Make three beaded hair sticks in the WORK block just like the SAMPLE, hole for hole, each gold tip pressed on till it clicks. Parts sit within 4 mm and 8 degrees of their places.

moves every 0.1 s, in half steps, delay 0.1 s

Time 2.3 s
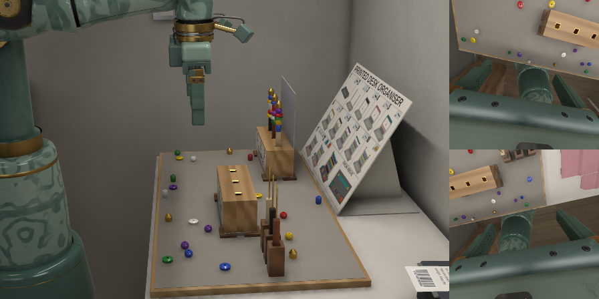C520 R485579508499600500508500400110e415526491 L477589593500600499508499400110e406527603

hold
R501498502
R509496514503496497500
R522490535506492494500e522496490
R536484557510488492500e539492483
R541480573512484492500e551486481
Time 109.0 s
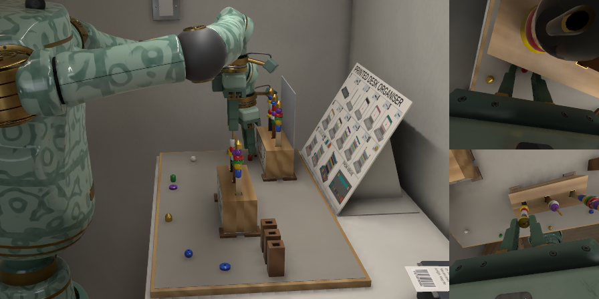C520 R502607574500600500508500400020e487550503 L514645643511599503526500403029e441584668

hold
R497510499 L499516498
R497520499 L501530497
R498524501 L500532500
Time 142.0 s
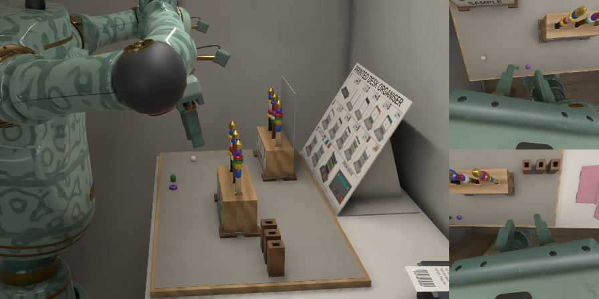C520 R484594513522597508531501405036e475546439 L473594602524597494479500402036e441561672

R487502473499490498500
hold
hold
hold
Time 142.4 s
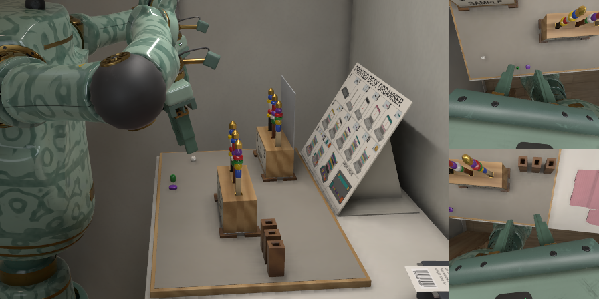C520 R481594508523597510537500407036e469548431 L473594602524597495479500402036e441560672

hold
hold
hold
hold
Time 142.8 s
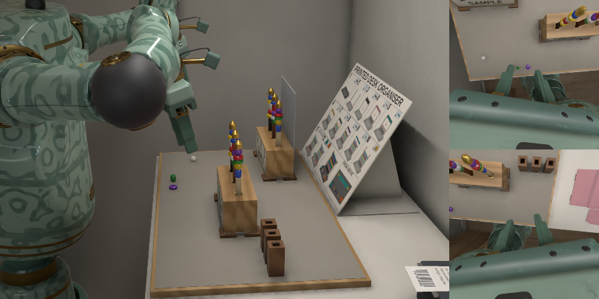C520 R481594508523597509537500407036e469548431 L473594602524597495479500402036e441560672

hold
hold
hold
hold
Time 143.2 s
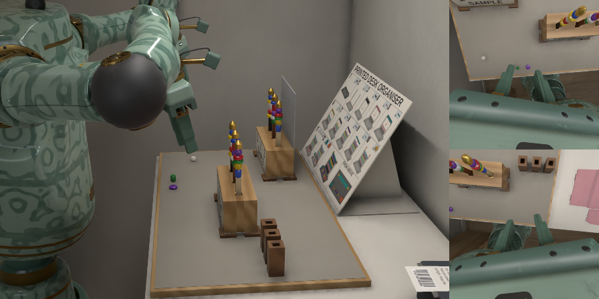C520 R481594509523597509537500407036e469548431 L473594602524597495479500402036e441560672

done
